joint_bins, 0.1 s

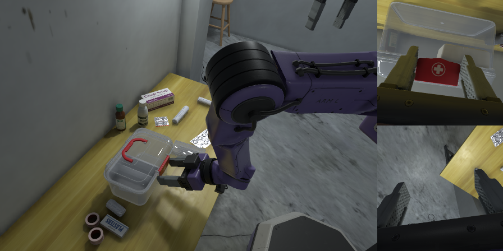R joints 140 0 64 85 116 93 -142, 417 75 440, 0 0 -100, 0 100 0, 94. L joints 145 78 -41 121 -46 86 -49, 292 564 83, 58 64 -50, -74 67 0, 61. Torso joints 684. Camera -134 727 696, 66 -32 -68, -35 -93 11

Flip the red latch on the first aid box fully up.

128 128 128 128 128 128 128 255 130 119 126 131 141 115 136 139 128
